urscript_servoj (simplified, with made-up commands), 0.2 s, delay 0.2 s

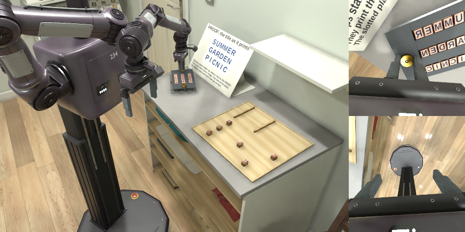R joints 160 21 -114 125 -51 54 -160, 306 -29 426, 0 0 -100, 0 -100 0, 110. L joints 96 121 -140 45 -53 28 -143, -98 752 51, 1 0 -100, 23 -97 0, 26. Torso joints 820. Base. Camera 887 -610 1004, -48 62 -62, 81 59 -4
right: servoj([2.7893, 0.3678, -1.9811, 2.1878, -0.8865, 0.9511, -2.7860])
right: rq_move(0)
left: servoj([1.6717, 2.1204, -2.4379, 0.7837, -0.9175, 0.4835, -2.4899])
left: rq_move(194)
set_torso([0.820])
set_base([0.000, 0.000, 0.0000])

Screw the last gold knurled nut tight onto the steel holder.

left: servoj([1.5847, 2.0928, -2.4920, 0.8344, -0.8003, 0.5507, -2.7064])
left: rq_move(221)
